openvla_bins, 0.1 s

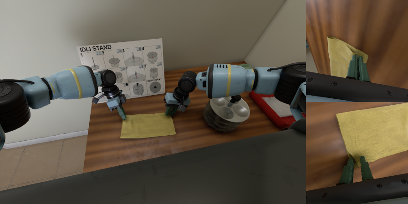R 86 59 629, -27 68 68, -95 -9 -29, 17. L -149 73 615, 28 84 46, -7 -46 88, 2. Base. Camera 565, 0 -60 -80

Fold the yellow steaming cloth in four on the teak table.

129 128 129 130 132 125 52 128 128 128 128 128 128 0 128 128 128
